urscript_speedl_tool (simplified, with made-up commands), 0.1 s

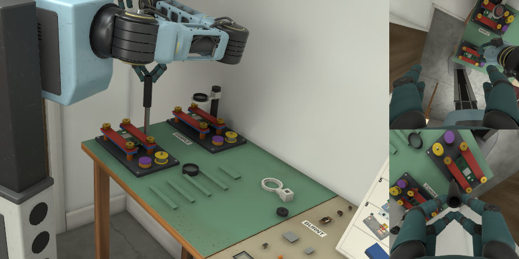R -97 529 1397, -3 100 0, -100 -3 0, 18, tips 19 -17 130, 19 17 131, -19 5 130, -19 -5 130. L -232 321 1450, 0 100 0, 86 0 -50, 112, tips 19 66 131, 19 -66 131, -19 -66 131, -19 66 131. Base. Camera 759, 4 45 89, 100 -8 0

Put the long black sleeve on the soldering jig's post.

right: speedl(in_tool([0.001, 0.006, 0.037, 0.00, 0.00, 0.00]), a=5)
right: rq_move(248)
right: set_thumb([0.000, 0.000, 0.000])
right: set_index([0.000, 0.000, 0.000])
right: set_middle([0.000, 0.000, 0.000])
right: set_ring([0.000, 0.000, 0.000])
left: speedl(in_tool([0.000, 0.000, 0.000, 0.00, 0.00, 0.00]), a=5)
left: rq_move(0)
left: set_thumb([0.000, 0.000, 0.000])
left: set_index([0.000, 0.000, 0.000])
left: set_middle([0.000, 0.000, 0.000])
left: set_ring([0.000, 0.000, 0.000])
set_base([0.000, 0.000, 0.00])
